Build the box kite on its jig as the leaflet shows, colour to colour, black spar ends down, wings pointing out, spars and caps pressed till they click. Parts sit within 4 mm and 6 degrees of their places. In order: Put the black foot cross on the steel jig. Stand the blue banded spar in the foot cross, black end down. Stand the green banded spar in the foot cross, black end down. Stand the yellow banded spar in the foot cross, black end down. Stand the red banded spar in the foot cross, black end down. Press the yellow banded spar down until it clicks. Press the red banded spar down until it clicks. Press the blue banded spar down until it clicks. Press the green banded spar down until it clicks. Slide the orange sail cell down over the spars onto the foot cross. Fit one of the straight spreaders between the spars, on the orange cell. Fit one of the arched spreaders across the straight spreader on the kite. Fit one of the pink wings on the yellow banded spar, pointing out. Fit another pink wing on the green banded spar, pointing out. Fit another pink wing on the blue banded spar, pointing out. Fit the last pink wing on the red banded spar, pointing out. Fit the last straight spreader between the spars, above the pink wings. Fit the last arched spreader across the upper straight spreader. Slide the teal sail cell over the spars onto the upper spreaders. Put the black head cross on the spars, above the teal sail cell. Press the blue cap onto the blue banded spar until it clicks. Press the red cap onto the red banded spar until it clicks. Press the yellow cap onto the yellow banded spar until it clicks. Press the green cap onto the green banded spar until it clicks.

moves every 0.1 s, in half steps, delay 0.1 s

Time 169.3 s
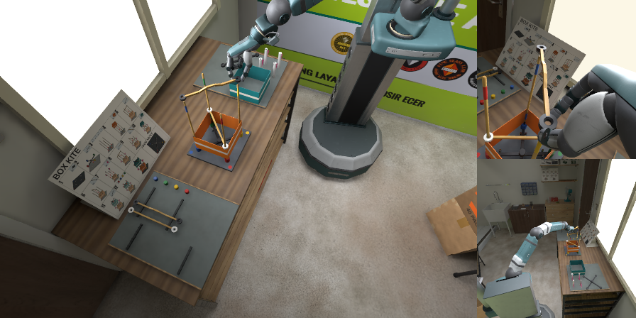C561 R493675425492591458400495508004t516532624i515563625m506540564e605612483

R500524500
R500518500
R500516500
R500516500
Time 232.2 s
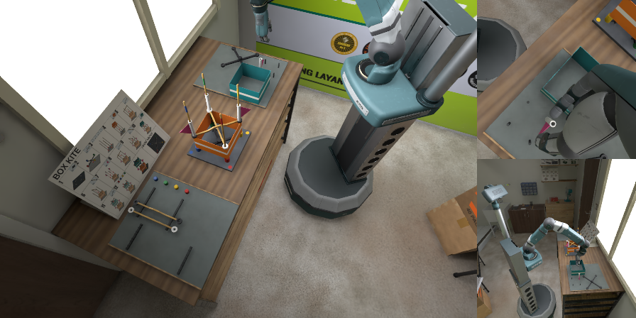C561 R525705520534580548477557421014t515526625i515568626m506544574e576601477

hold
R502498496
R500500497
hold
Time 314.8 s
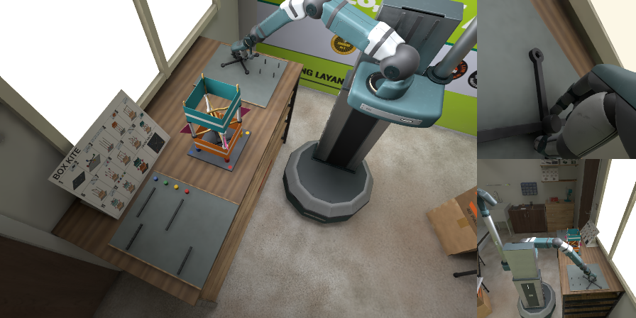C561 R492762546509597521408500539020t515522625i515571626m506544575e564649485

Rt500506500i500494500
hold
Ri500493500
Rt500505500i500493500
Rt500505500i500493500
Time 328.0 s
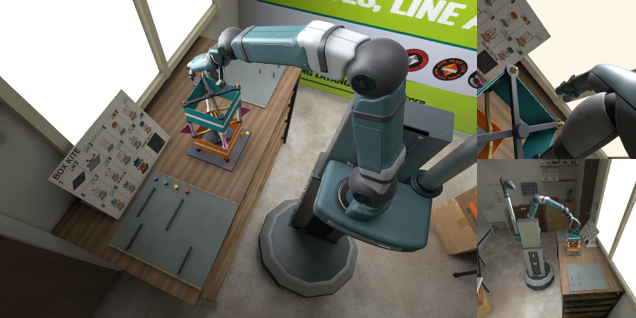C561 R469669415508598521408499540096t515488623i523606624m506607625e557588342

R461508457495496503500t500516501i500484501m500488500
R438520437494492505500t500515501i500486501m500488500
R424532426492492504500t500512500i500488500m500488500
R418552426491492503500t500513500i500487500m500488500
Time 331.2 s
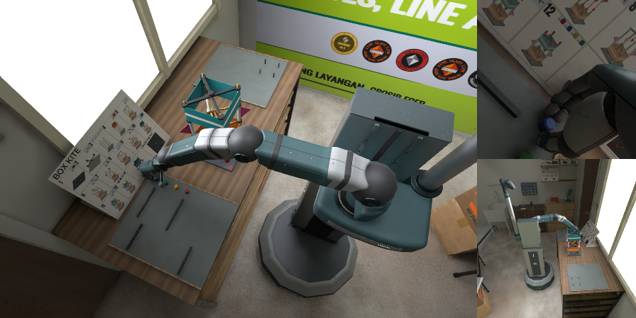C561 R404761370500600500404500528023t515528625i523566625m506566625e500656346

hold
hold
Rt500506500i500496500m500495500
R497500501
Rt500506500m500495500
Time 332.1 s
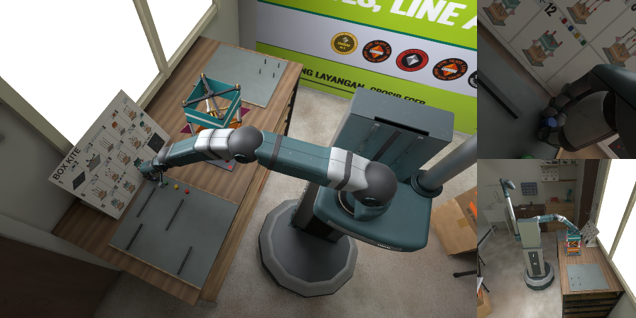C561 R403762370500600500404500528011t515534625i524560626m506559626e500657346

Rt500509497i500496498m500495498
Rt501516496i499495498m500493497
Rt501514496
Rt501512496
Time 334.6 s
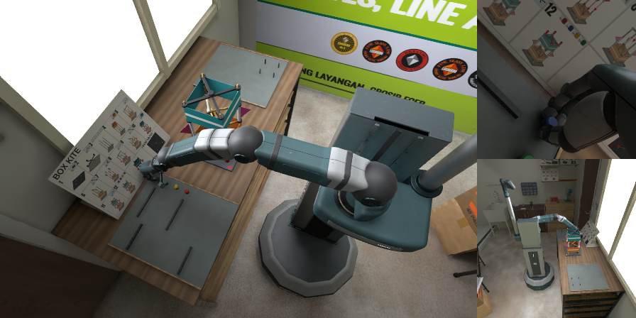C561 R404760370500600500404500528008t516536624i524559625m506558625e500655346

R526418523500504500500
R537404535500508500500
R546396540498508499500
R550392543499510497500
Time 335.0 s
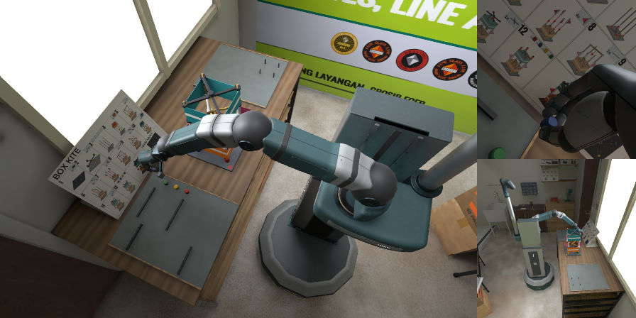C561 R408743374500600500405500531008t516536624i524559625m506558625e505639347

R551392545499510497500
R551394545501510498500
R553392546501510498500
R551392545501510498500
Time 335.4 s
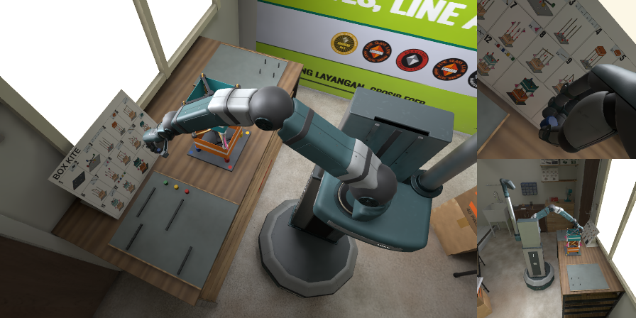C561 R419721383500600500407500538008t516536624i524559625m506558625e516620349

R551392545501510498500
R551394545501510498500
R553392546500510500500
R557396547500512500500
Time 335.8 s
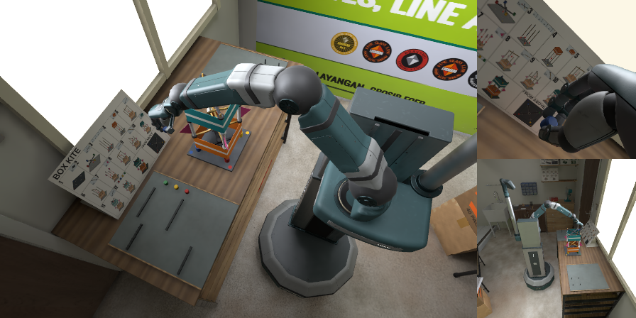C561 R429699392500600500410500544008t516536624i524559625m506558625e528607348

R559402546499512497500
R558422543499510497500
R553444539501510498500
R539472529500508500500
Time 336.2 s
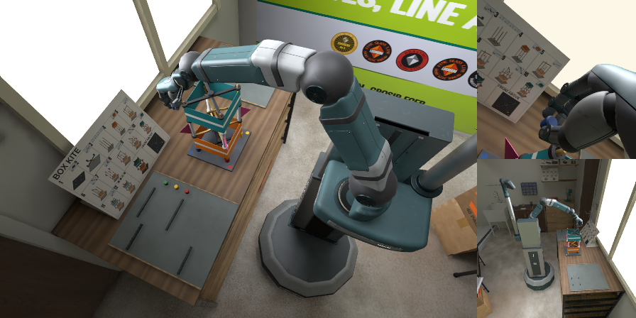C561 R441679401500600500414500551008t516536624i524559625m506558625e540598347

R525492520
R512502510501502498500
hold
hold
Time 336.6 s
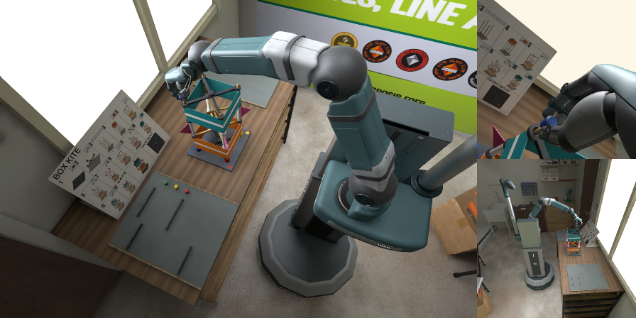C561 R447675405500600500416500555008t516536624i524559625m506558625e543595347

R502500501
hold
R501508503497506501500
R501514503495510503500
R501516503
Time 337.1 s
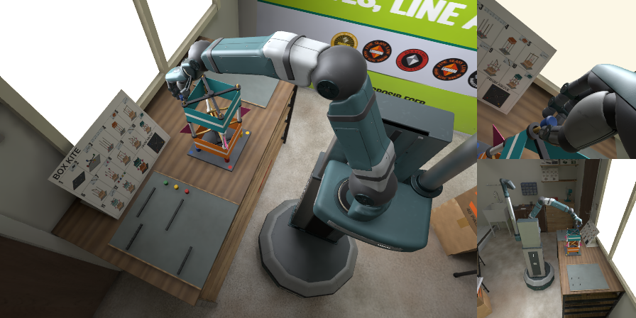C561 R447676405500600499417500556008t516536624i524559625m506558625e543595347

R499512502499502502500
R500512500
R501512498
hold
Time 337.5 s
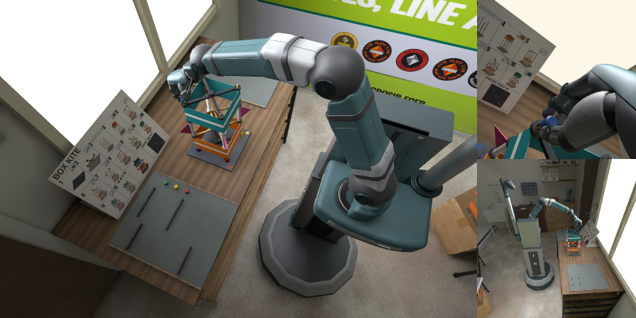C561 R447679406498600498419500558008t516536624i524559625m506558625e543596348

R500502500
hold
hold
R500504500
R500510500
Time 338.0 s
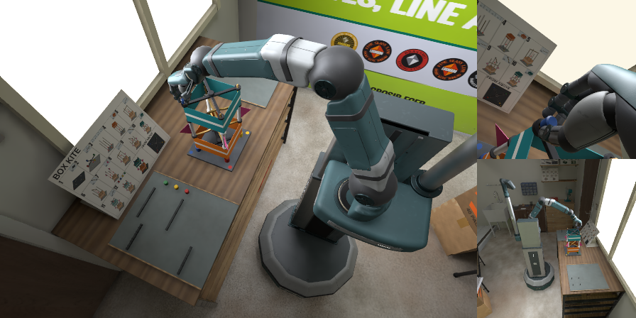C561 R447680406498600498419500558008t516536624i524559625m506558625e543596348

R500512500
R500512500
R500514500
R500518500
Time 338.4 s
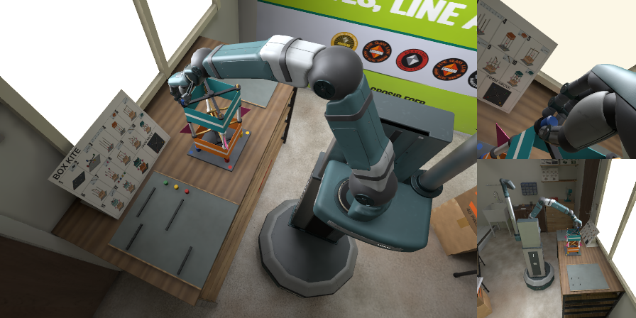C561 R447681406498600498419500558008t516536624i524559625m506558625e542596348

hold
hold
R500506500t501508498i499496499m500497499
R500500500t500503500i500499500m500499500
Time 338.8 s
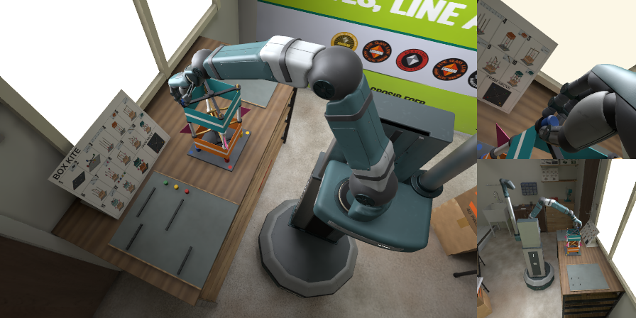C561 R447682406498600498419499558007t516536624i524559625m506558625e542597348

R500500500t500499500i500501500m500501500
Rt500497500i500503500m500503500
Rt500495500i500505500m500505500
Rt500493500i500507500m500508500
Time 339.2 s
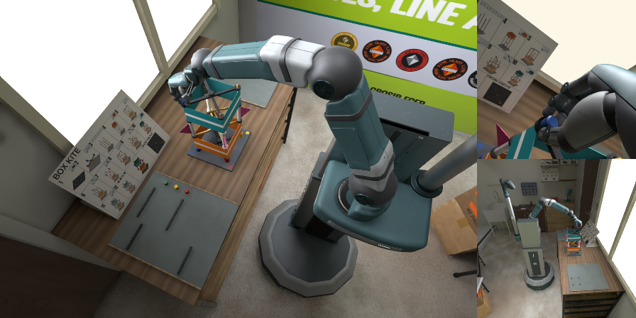C561 R447682406498600498419500558012t516533624i524561625m506560625e542597348

hold
Rt500497500i499503500m500504500
R500490500m500501500
R500472500
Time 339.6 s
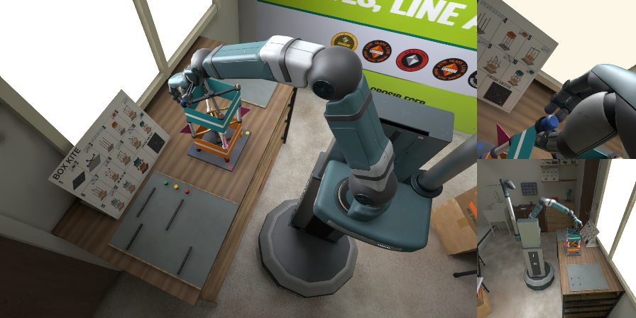C561 R447682406498600498419500558024t515527625i524567625m506567625e542597348

R494462492500498500500
R481472480500494500500i500499500
R472494468500492500500
R470518461502490501500
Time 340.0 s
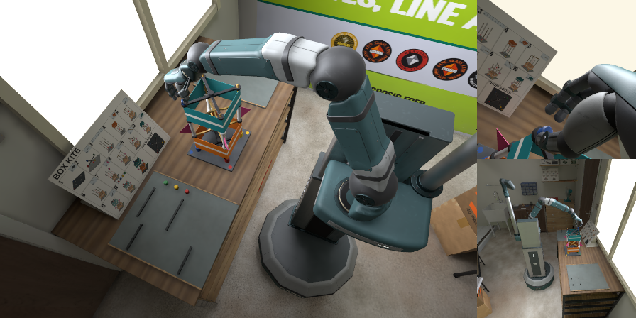C561 R445676403498600498417500556024t515527625i523566625m506567625e543596347

R477542453502488501500
R483568447500488500500
R487590441500488500500
R492606439500488500500
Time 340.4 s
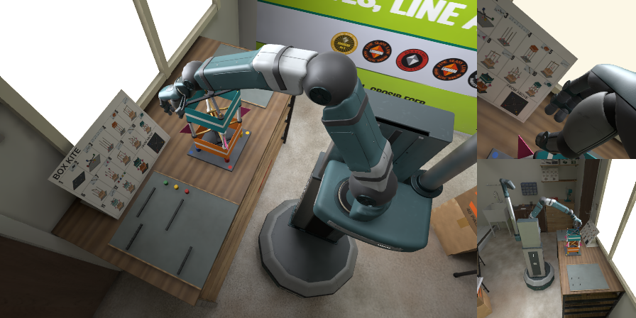C561 R440687393499600499413500549024t515527625i523566625m506567625e539597345

R498612439500488500500
R500614439500488500500
R499614441500490500500
R499614441500490500500
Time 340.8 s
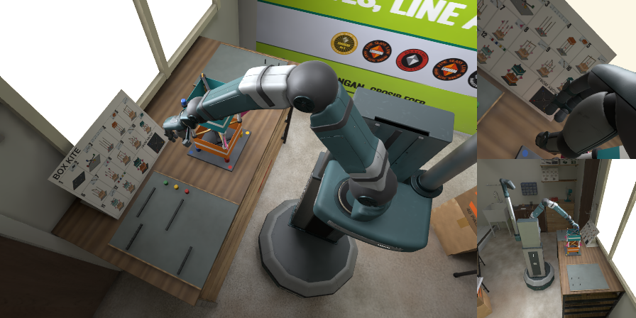C561 R440710381499600499409500542024t515527625i523566625m506567625e532602345

R501614444500488500500
R501614444502488501500
R500612446500490500500
R500604452500490500500
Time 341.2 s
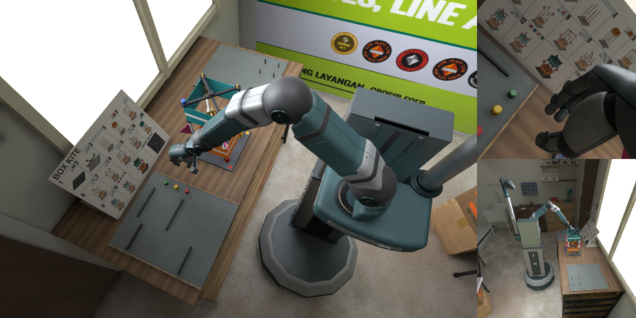C561 R440731371500600500406500535024t515527625i523566625m506567625e521611345

R501588463500492500500
R501568475
R500542485500498500500
R500518492
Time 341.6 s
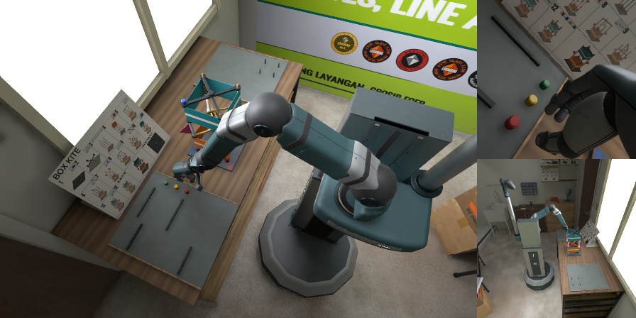C561 R440750363500600500405500530024t515527625i523566625m506567625e513622344

R499504497
hold
R500500500
R498506493500498500500
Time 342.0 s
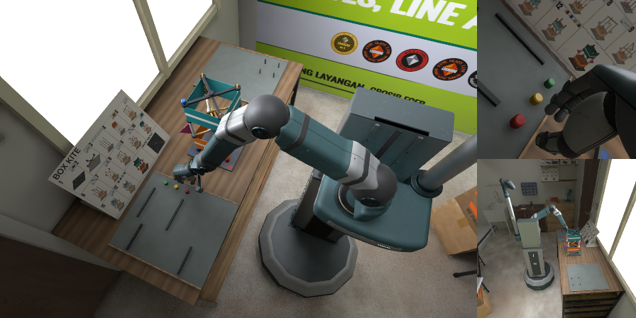C561 R440753363500600500405500530024t515527625i523566625m506567625e511624344

R496518480500496500500
R494528471500494500500
R494530473
R494530477499496502500
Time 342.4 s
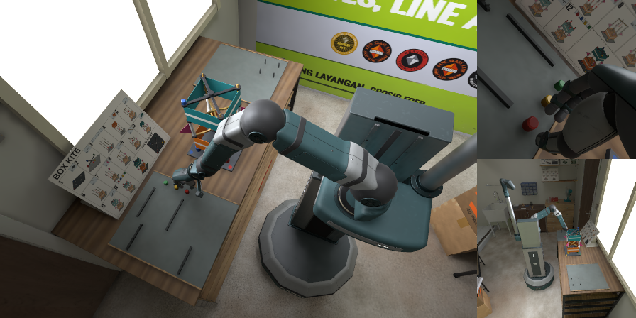C561 R439757358500600500404500527024t515527625i523566625m506567625e510627343

R497526484
R499518491500498500500
R499508496
hold
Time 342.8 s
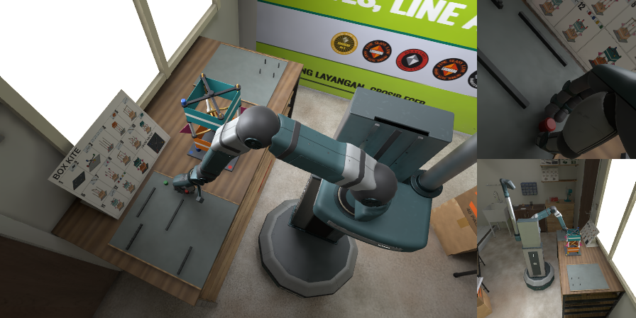C561 R438761356500600500403500525024t515527625i523566625m506567625e507631342

R500500500
hold
Rt500506500i500495500m500496500
hold
Ri500495500m500496500
Rt500505500i500495500m500496500
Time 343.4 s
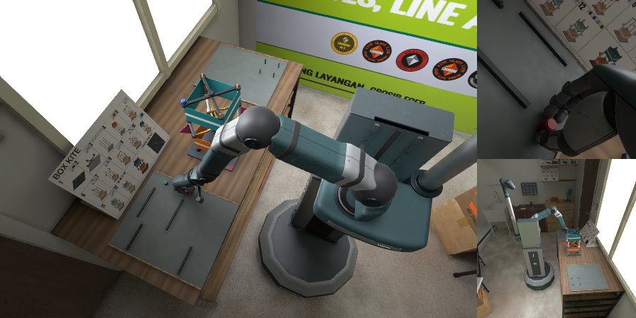C561 R438761356500600500403500525017t515531625i524563625m506564625e507631342

Rt500505500i500495500m500496500
Rt500501500i500499500m500496501
Rt500500499m500498500
Rt500507498i499496499m500498499
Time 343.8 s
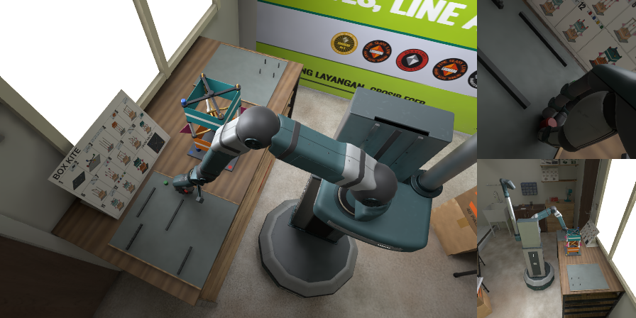C561 R438761356500600500403500525011t515534625i524559626m506560625e507631342

Rt501514496i499493498m500497498
Rt501512497i499494498m500498498
Rt501511497i499494498m500496498
Rt501511497i499493498m500495498
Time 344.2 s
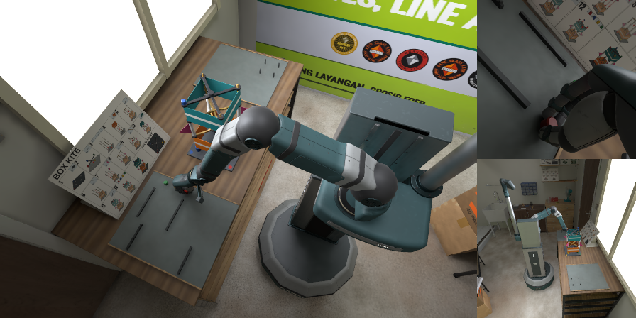C561 R438761356500600500403500525009t515536624i524559626m506560625e507631342

hold
hold
hold
hold
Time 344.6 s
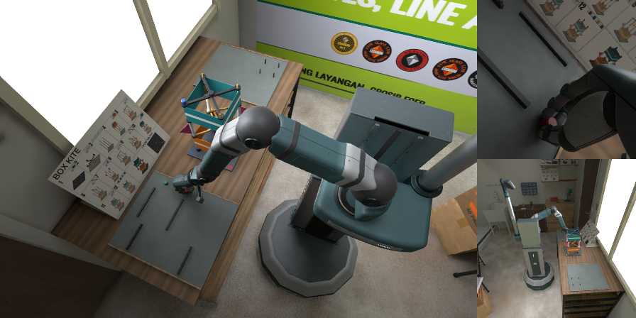C561 R438761356500600500403500525009t515536625i524559626m507560625e507631342

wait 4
Rt501511496
hold
hold
hold
R500476500
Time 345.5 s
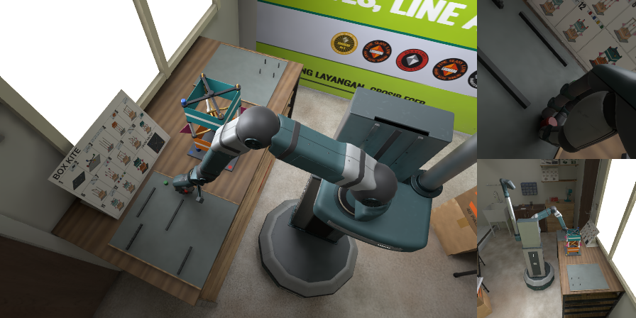C561 R438761356500600500403500525009t515536624i524559626m507560625e507631342

R502450501
R512428510500502500500
R525418520500506500500
R534404532500508500500
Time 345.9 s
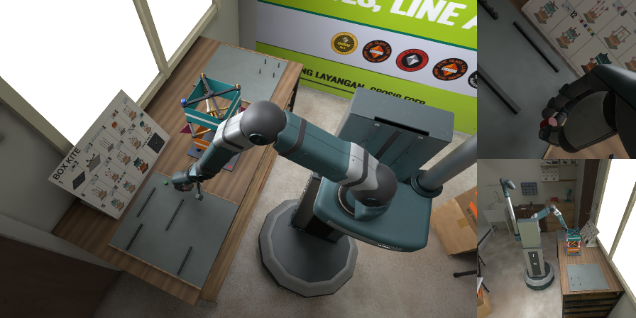C561 R439755356500600500403500525009t515536624i524559626m507560625e511624341

R543396538500510500500
R548392542501510498500
R548394542501510498500
R549394545501512498500
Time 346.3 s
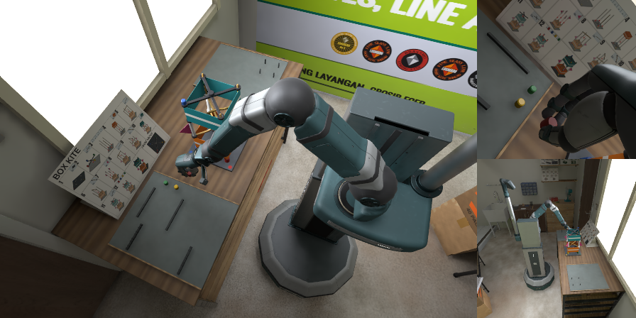C561 R447732364499600500405499532009t515536624i524559626m507560625e524607341

R549394545501512498500
R550392547501512498500
R550392547501514498500
R550394547500514500500
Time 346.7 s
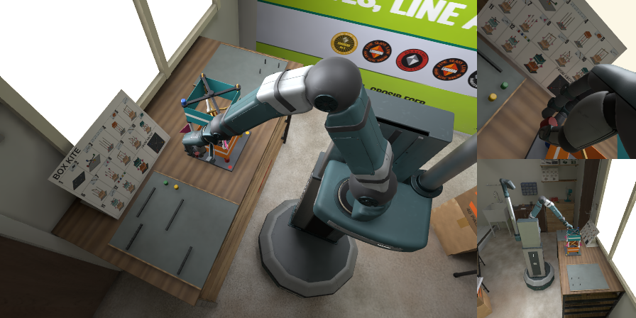C561 R457709372499600500408499540009t515536624i524559626m507560625e542594339

R550394547500514500500
R554396548499514497500
R555402551499516497500
R552422548501514498500
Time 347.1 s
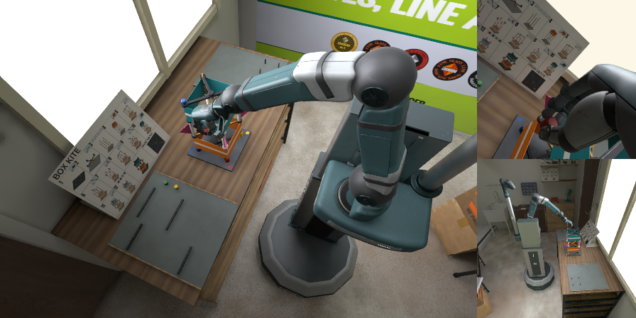C561 R468687381499600500413499549009t515536624i524559626m507560625e559586335

R547444544501514498500
R537470535501510498500
R524490524501508498500
R512500514
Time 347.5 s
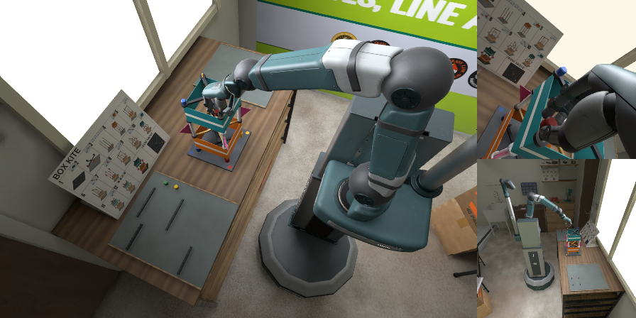C561 R477675389500600500418500557009t515536624i524559626m507560625e569584331

hold
hold
hold
R499508502500502500500
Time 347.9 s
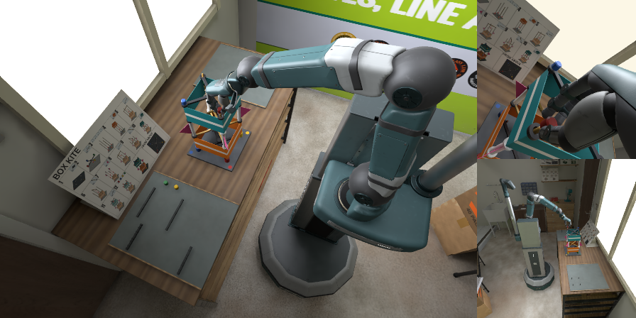C561 R479675391500600500419500558009t515536624i524559626m507560625e569584331

R499516502
R499518502
R500514500
R500512500
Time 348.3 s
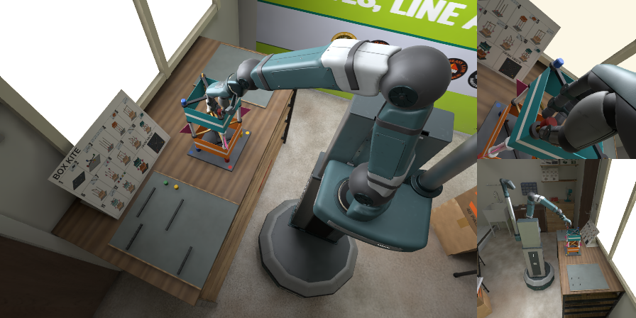C561 R479678392500600500419500559009t515536624i524559626m507560625e568584332

R500510500
R500506500
hold
hold
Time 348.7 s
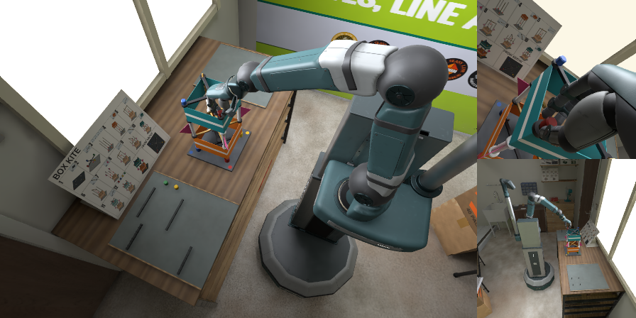C561 R479680392500600500419500559009t515536624i524559626m507560625e567584333

R501506498
R500510500
R500512500
R500512500
R500514500
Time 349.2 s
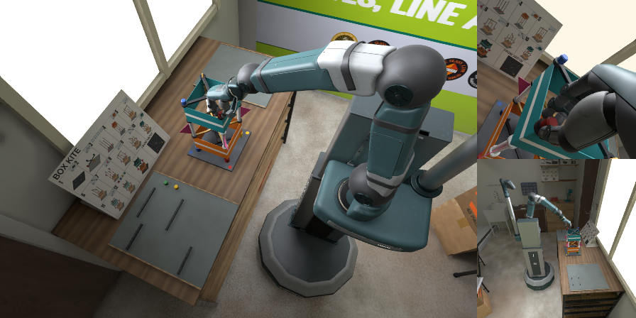C561 R479681392500600500419500559009t515536624i524558626m507560625e567584333

R500516500
R500516500
hold
hold
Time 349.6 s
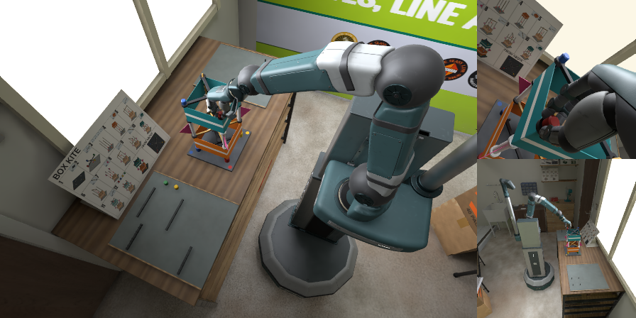C561 R479682392499600500419499559007t515536624i524558626m506559624e566584333

R500504500t501505498i499497499m500498499
R500500500t501500500i500501500m500500501
R500500500t500498500i500502500m500502500
Rt500496500i500504500m500504500
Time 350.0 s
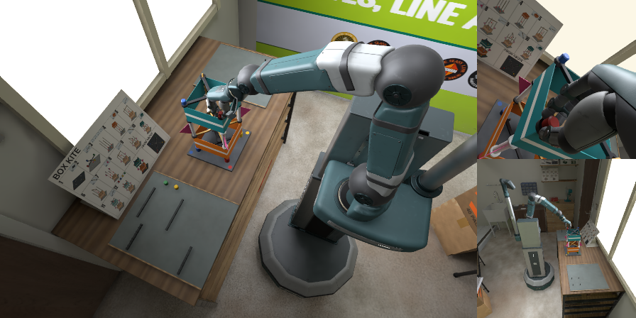C561 R479682392500600500419500559009t515535624i524558626m506560624e566585333

Rt500493500i500509500m500508500
Rt500493500i500509499m500508500
Rt500496501i500505500m500503501
R500498500t500498500
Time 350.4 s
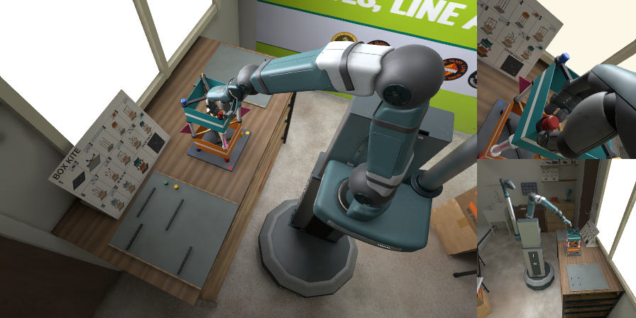C561 R479682392500600500419500559024t515528624i524567625m506567624e566585333

R501484498
R499466497500500500500
R486468490500498500500
R471484478498494499500
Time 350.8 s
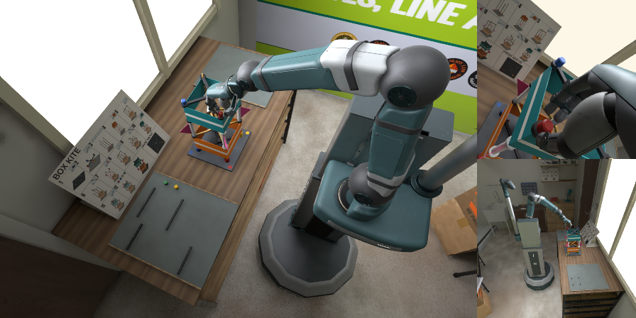C561 R479677391500600500419500559025t515527624i524567626m506566625e568584332

R458514472498492499500
R452538473498490499500
R452562479498492499500
R452576485498494499500
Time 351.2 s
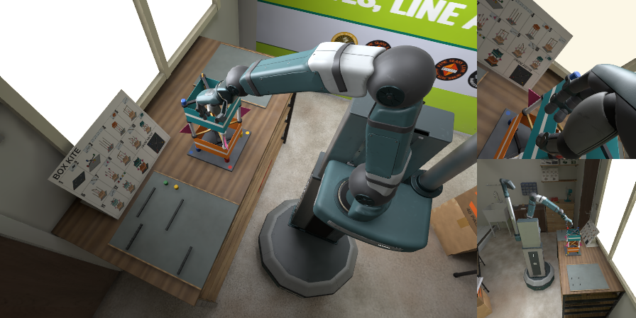C561 R470682386501600498416501554025t515527624i524567626m506566625e563585334

R446586479498492499500
R437592466500488500500
R431596451501484503500i500499500
R429598440501482503500
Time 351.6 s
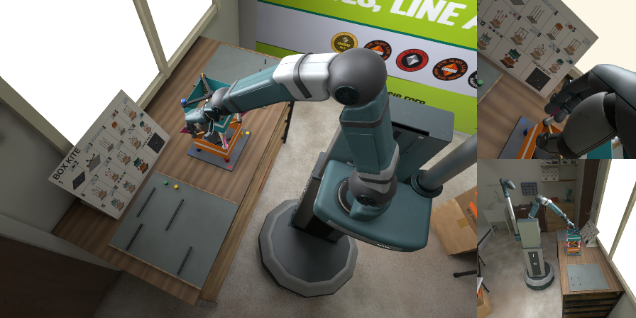C561 R459700381502600498412503547025t515527624i524567626m506566625e549591340

R428596436501482503500
R427594433501482503500
R425592433501482503500
R425594431501482503500
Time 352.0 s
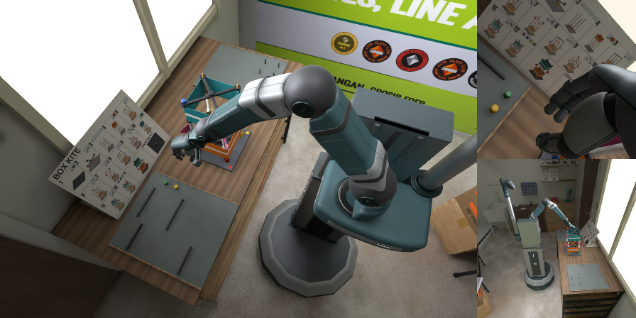C561 R444720369501600499407502535024t515527624i524566626m506566625e531602342

R427594431501482503500
R427592431501484503500
R430588436501486503500
R435582440501486503500
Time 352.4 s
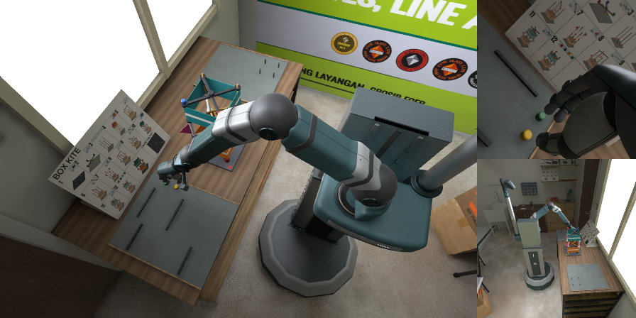C561 R428740355501600499403501524024t515527624i524566626m506566625e514618339

R448564452501490503500
R463544463501492504500
R481522480
R494508492
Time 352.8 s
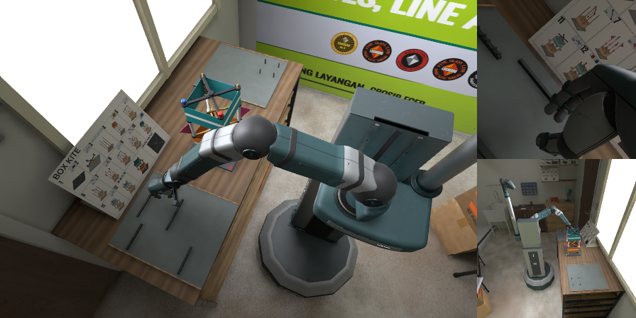C561 R419751347500600500402500517024t515527624i524566626m506566625e505632336

hold
R498500499500500500500
hold
hold
hold
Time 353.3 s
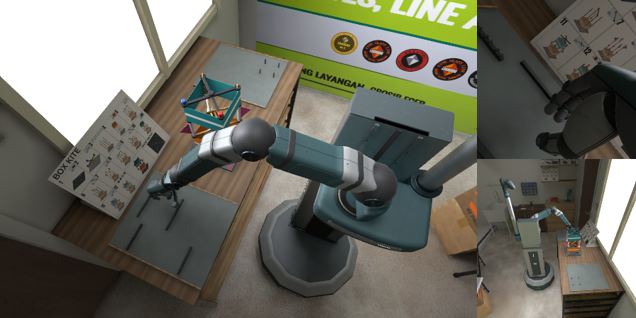C561 R418752346500600500401500517024t515527624i524566626m506566625e504633335

B493500500
B479500500
R503498503 B463500500
B453500500
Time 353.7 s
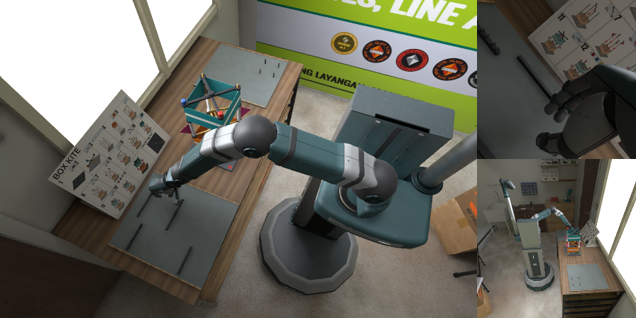C561 R420753351500600500401500517024t515527624i524566626m506566625e506633338

B453500500
B463500500
B479500500
hold
